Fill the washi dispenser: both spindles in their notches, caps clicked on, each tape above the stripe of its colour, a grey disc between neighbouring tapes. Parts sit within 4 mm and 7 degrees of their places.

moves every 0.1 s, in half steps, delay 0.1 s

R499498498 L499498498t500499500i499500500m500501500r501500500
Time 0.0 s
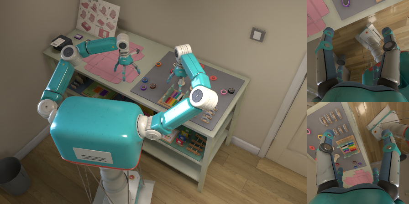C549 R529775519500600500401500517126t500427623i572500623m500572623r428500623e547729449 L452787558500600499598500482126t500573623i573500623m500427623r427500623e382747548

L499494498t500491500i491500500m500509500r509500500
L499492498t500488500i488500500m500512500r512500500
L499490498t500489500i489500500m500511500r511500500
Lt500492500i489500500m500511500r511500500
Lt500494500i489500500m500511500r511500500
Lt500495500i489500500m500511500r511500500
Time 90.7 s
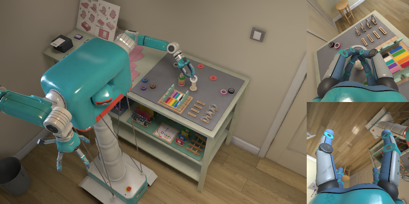C549 R417734387500600500558500581126t500427623i572500623m500572623r428500623e350679414 L551818579555558440450466421002t500508622i508500622m500492622r492500622e453783634

L479508543472474497500t500490495i485501491r514501492
L480506539472476495500i485501491r514501492
L477508538470476496500i485501491r514501492
L478508533470476496500i485501490r515501491
L478506527471478494500t500490494i485501490r515501491
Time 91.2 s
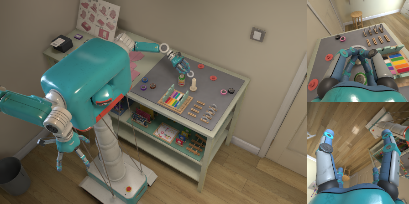C549 R417734387500600500558500581126t500427623i572500623m500572623r428500623e350679414 L545820591571540442468445423002t500508623i508500622m500492622r492500622e436792626

L483504521476484494500i485501490r515502491
L489504513482488497500i485502491r515502491
L493502506489494497500i485502491r515502492
Li485502491r515502492
L500498500i485502491r515502492
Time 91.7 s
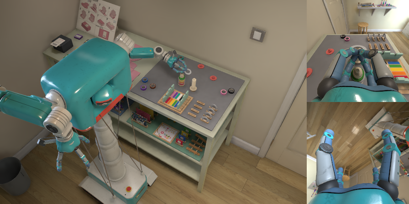C549 R417734387500600500558500581126t500427623i572500623m500572623r428500623e350679414 L542821596580526446475432431002t500508623i508500622m500492622r492500622e428799616

Li485502491r515502491
Li485502491r515502491
Li485502491r515502491
Li485502491r515502491
Li485502491r515502491
Li485502491r515502491
Li485502491r515502491
Li485502491r515502491
Li485502491r515502491
Li485502491r515502491
L495502504i485502491r515502491
L488510508501498502500i485502491r515502491
L481520514i485502491r515502491
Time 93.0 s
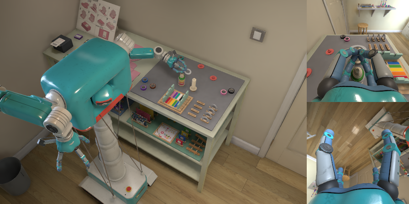C549 R417734387500600500558500581126t500427623i572500623m500572623r428500623e350679414 L542821596580525445475431432002t500508623i508500622m500492622r492500623e428800615

L474528518i485502491r515502491
L472530518i485502491r515502491
L477530515i485502491r515502491
L484524511i485502491r515502490
L491518507i485502491r515502490
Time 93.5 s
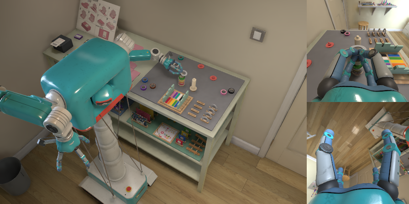C549 R417734387500600500558500581126t500427623i572500623m500572623r428500623e350679414 L535829600580526446476431431002t500508623i508500622m500492622r492500623e424801611

L495514504i485502491r515502491
L497510503i485502491r515502491
L497508503i485502491r515503491
L499508502i485503491r515503491
L498506501t500495497i492501496m500507496r508501496
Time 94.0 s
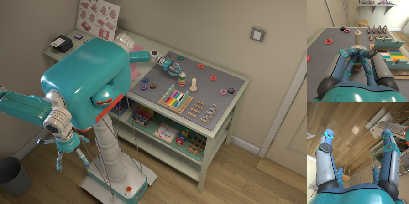C549 R417734387500600500558500581126t500427623i572500623m500572623r428500623e350679414 L533833601580526446476431431002t500508623i508500622m500492622r492500622e424802609

L498506501t500501500i499500500m500501500r501500500
L497506503t500501500i501500500m500499500r499500500
L493506506t500502500i503500500m500498500r498500500
L493504506t500502499m500498499r497500499
Li502500499m500498499r498500499
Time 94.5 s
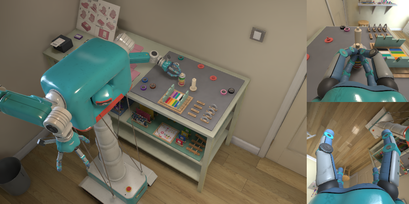C549 R417734387500600500558500581126t500427623i572500623m500572623r428500623e350679414 L533835602580526446476431431006t500510623i510500623m500490623r490500623e424803608

L498500501t500502500
Lm500498500r498500500
hold
hold
Li501500501r499500501
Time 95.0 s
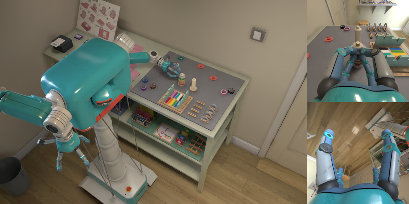C549 R417734387500600500558500581126t500427623i572500623m500572623r428500623e350679414 L532836602580526446476431431011t500512623i512500622m500488622r488500622e424803608

Lm500500501
L497498503
L491498507t500501500
L479500508504502499500
L471502506508502498500t500503500i503500500m500497500r498500500
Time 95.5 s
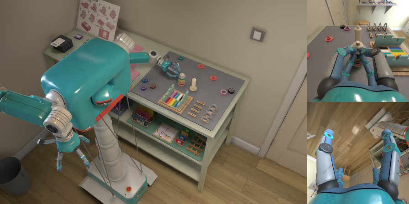C549 R417734387500600500558500581126t500427623i572500623m500572623r428500623e350679414 L531836603580526446476431431012t500512623i513500623m500487623r487500623e423803608

L464508498516504498500t500511500i511500500m500489500r489500500
L457514489525508499500t500519500i519500500m500481500r481500500
L457516481531510500500t500517500i518500500m500482500r482500500
L460516476535510499500i512500500r488500500
L464516475537510500500
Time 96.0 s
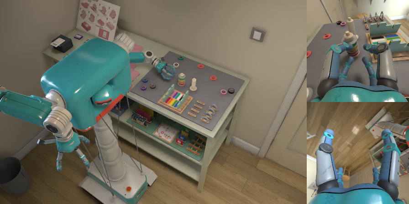C549 R417734387500600500558500581126t500427623i572500623m500572623r428500623e350679414 L521839601577535447472445422043t500529623i527500623m500473623r472500623e415800606

L467514478536508502500
L472510481535506505500
L473508485535506507500e473476501
L474506489536504511500e478476504
L475504491533502516500e481478505
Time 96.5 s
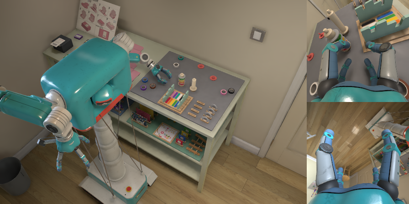C549 R417734387500600500558500581126t500427623i572500623m500572623r428500623e350679414 L513844596572554457466473410053t500533623i533500623m500467623r467500623e406794605

L474502495533500520500e485486500
L471502502529500523500e488494493
L471502508526498526500
L466502512525496528500
L463502515523496531500
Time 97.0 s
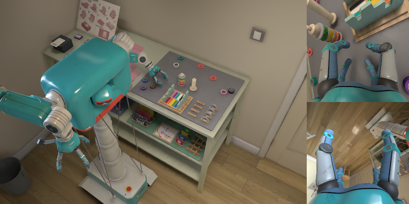C549 R417734387500600500558500581126t500427623i572500623m500572623r428500623e350678414 L505845595560576475469493405053t500533623i533500623m500467623r467500623e403791605

L460502520519496532500
L456502523516496535500
L451502524514498536500
L445502528512498536500
L440504531510498537500e502482522
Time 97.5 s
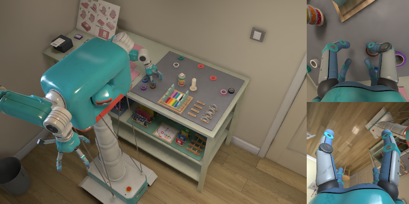C549 R417734387500600500558500581126t500427623i572500623m500572623r428500623e350678414 L493847601534594491473501404053t500533623i533500623m500467623r467500623e403788608

L436506532510498535500
L438506532509500533500
L449504527506500528500
L466502518503500518500
L482502509501500510500
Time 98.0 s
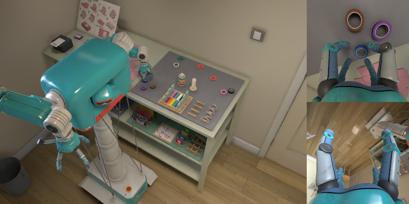C549 R417734387500600500558500581126t500427623i572500623m500572623r428500623e350678414 L476848609504600499474501403053t500533623i533500623m500467623r467500623e403782614

L492500502501500504500
hold
hold
hold
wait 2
L502506499
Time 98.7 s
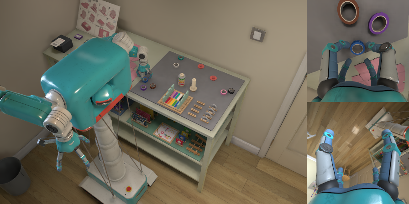C549 R417734387500600500558500581126t500427623i572500623m500572623r428500623e350678414 L473849610500600500474500403053t500533623i533500623m500467623r467500623e403781615

L502514501t500498500i498500500m500502500r502500500
L501524502t500494499i490500498m500510498r510500498
L499528502t500498500i497500500m500503500r503500500
L500524500t500496500i496500500m500504500r505500500e501514489
L500514500t500497501i497500501m500503501r503500501e501512489
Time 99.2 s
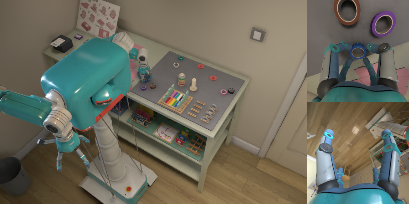C549 R417734387500600500558500581126t500427623i572500623m500572623r428500623e350678414 L474854611500600500474500403044t500529622i528500622m500472622r472500622e404783614

L500506500
Lt500499500i498500500m500502500r502500500
Lt500490496i485500494m500515494r516500494
L500498500t500482491i474500486m500526486r527500486
L500496500t500481491i471500484m500528485r529500484
L500488500i473500485m500526486r527500485
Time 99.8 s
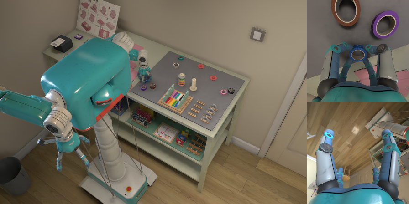C549 R417734387500600500558500581126t500427623i572500623m500572623r428500623e350678414 L474856611500600500474500403036t500525622i525500622m500476622r476500622e404785613

L504476501t500480491i471500484m500527485r529500484
L518462499498500501500t500480490i470500483m500528484r529500483
L541454497
L569458495498504501500
L592462493498506501500e590532539
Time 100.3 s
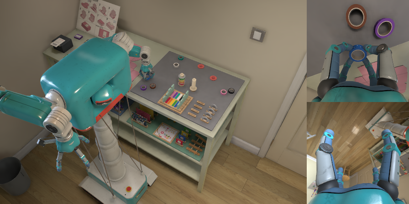C549 R417734387500600500558500581126t500427623i572500623m500572623r428500623e350678414 L480848610500600499474499404035t500525622i525500622m500476622r476500622e407784617

L602464492496508501500e604532537
L604462494496512499500t500480490r530500483e610524536
L604458494498518499500e613514533
L602456492498522499500e612500531
L599452491500524500500e615470539
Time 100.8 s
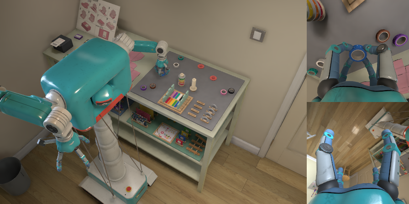C549 R417734387500600500558500581126t500427623i572500623m500572623r428500623e350679414 L507838608499600496462497407035t500525622i525500622m500476622r476500622e435790627

L599452489502524499500e615458534
L596456488504522499500e611448527
L590462487505518496500e599456514
L568472491503512497500
L544484494502506499500
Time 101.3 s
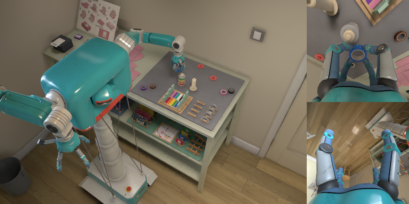C549 R418734387500600500558500581126t500427623i572500623m500572623r428500623e350678414 L533827606500600500445500417035t500525622i525500622m500476622r476500622e465780635

L520490498
hold
L500498500
hold
hold
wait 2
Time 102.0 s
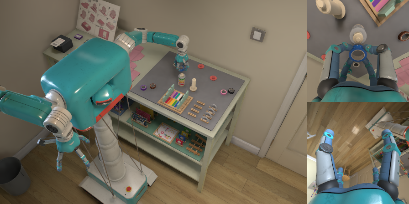C549 R417734387500600500558500581126t500427623i572500623m500572623r428500623e350678414 L537826605500600500444500417035t500525622i525500622m500476622r476500622e471778634

L500500494
L500502485
L504506476
L505510472
L504512476
L501516483
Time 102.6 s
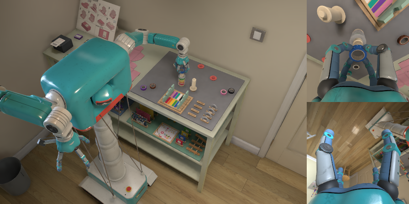C549 R417734387500600500558500581126t500427623i572500623m500572623r428500623e350678414 L538828601500600500444500417035t500525622i525500622m500476622r476500622e473780633

L500518492
L499516498
L500516500
L500516500t500484492i476501488m501522489r523501488
L500512500t500494498i491500497m500508497r509500497
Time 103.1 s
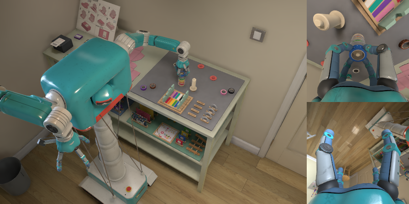C549 R417734387500600500558500581126t500427623i572500623m500572623r428500623e350678414 L538833598500600500444500417035t500525622i525500622m500476622r476500622e474782631

L500508500t500501500i501500500m500499500r499500500
Lt500502500i502500500m500498500r498500500
Lt500503500i503500500m500497500r497500500
hold
hold
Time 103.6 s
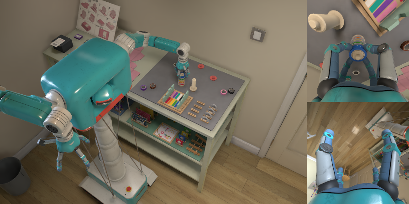C549 R417734387500600500558500581126t500427623i572500623m500572623r428500623e350678414 L538835598500600500444500417041t500528622i527500623m500474622r473500623e474783631

Li502500500m500498500r498500500
L501490502t500501500i502500500m500497500r497500500
L502474506t500502501m500497501e502496501
L507460517502498499500t500495501i494500501m500505501r506500501e504490505
L518456543502494499500t500497500i497500500m500502500r503500500e507478510
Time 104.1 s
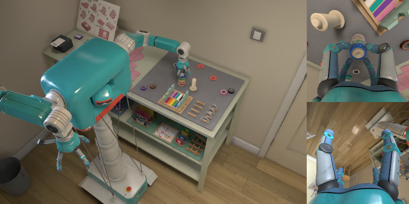C549 R417734387500600500558500581126t500427623i572500623m500572623r428500623e350678414 L538833599500600500444500417046t500530622i530500623m500470622r470500623e474782631

L530460569502488499500t500488496i482500494m500518494r518500494e508474512
L537472589503484497500t500495500i495500500m500505500r505500500e507476510
L542484598503482497500e508480506
L543490602503480497500t500500502i501500503m500499503r499500503e513482503
L541492603503478495500t500493497i488500496m500511496r512500496e517484501
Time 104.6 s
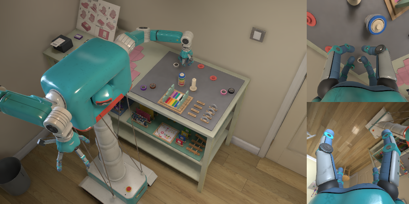C549 R417734387500600500558500581126t500427623i572500623m500572623r428500623e350678414 L545825615501600502452502412027t500521622i519500621m500480621r481500621e476776634

L539496603504476493500t500499500i499500500m500501500r501500500e521486500
L539496601504476493500t500492497i489500495m500511495r511500495e526484497
L537494602504478493500t500502502i505500502m500496502r495500502e531484493
L533490595504480493500
L525492574503486495500
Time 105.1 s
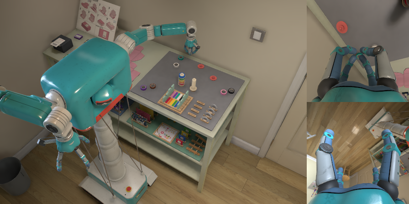C549 R417734387500600500558500581126t500427623i572500623m500572623r428500623e350678414 L557824645505600505473507404016t500516621i513500620m500486620r487500620e483772633

L515492548501490498500
L506496521501496498500
hold
L500498500
hold
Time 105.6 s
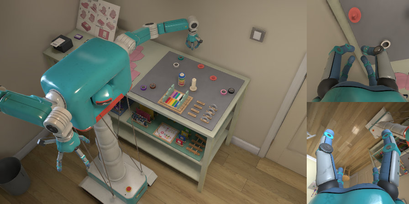C549 R418734387500600500558500581126t500427623i572500623m500572623r428500623e350678414 L561823657508599507481508402025t500519623i519500623m500481623r481500623e487769632

hold
hold
hold
B503500501
B514500503
B529500507
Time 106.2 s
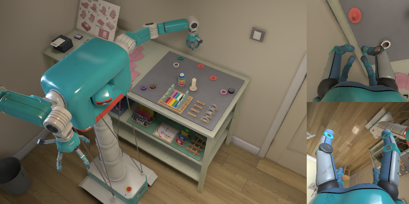C549 R417734387500600500558500581126t500427623i572500623m500572623r428500623e351678414 L561823657508599507481509402025t500519623i519500623m500481623r481500623e488769632

B539500511
B541500514
B534500514
B520501509
hold
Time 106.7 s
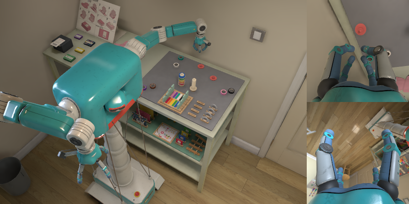C549 R439735374499600500555500583126t500427623i572500623m500572623r428500623e368678401 L573823649507599508484509402025t500519623i519500623m500481623r481500623e499769623

hold
hold
hold
hold
hold
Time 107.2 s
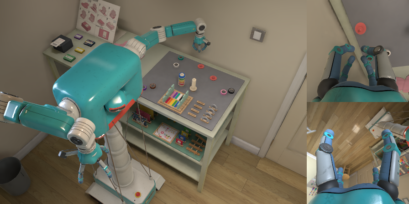C549 R439734375500600500555500583126t500427623i572500623m500572623r428500623e370678400 L572823650507599508485509402025t500519623i519500623m500481623r481500623e500769623

hold
hold
hold
L505518495 B500500500
L510542491500502500500
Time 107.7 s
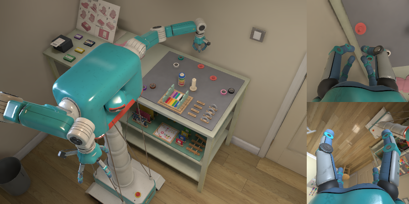C549 R438734375500600500555500583126t500427623i572500623m500572623r428500623e370678400 L573823650508599508484509402025t500519623i519500623m500481623r481500623e500769623

L517570485500504500500
L521586480
R502498499 L519576480500502500500
L513552486
L504524493
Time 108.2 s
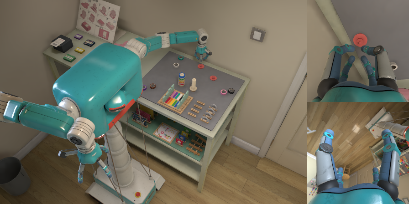C549 R438734375500600500555500583126t500427623i572500623m500572623r428500623e370678400 L577842645507599507482509402025t500519623i519500623m500481623r481500623e506776616

L499506498
hold
hold
hold
R500498500
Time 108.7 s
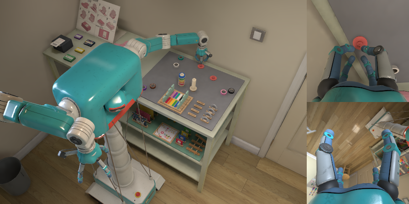C549 R438734375500600500555500583126t500427623i572500623m500572623r428500623e370678400 L577844645508599508482509402025t500519623i519500623m500481623r481500623e507777615

hold
hold
hold
hold
L499498502
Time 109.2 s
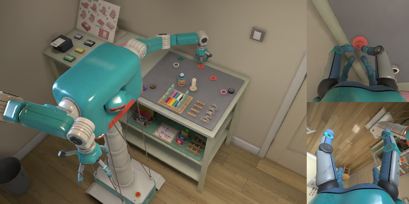C549 R438734375500600500555500583126t500427623i572500623m500572623r428500623e370678400 L577844645508599507482509402025t500519623i519500623m500481623r481500623e507777615

hold
hold
hold
L500504500t500498499i497500499m500502499r503500499
L500512500499502498500t500494498i492500497m500507497r508500497
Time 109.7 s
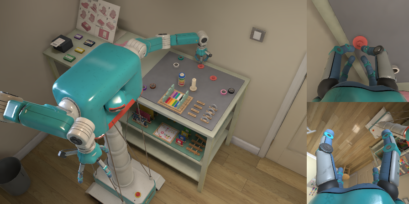C549 R438734375500600500555500583126t500427623i572500623m500572623r428500623e370678400 L577844645508599507482509402025t500519623i519500623m500481623r481500623e507777615

L498522501t500499500i499500500m500500501r501500500
L498528501t500497499i496500499m500504499r504500499
L500528500t500499501i500500502m500499502r500500502
L500524500t500497501i498500501m500503501r502500501
L500518500t500497501i497500501m500503501r503500501
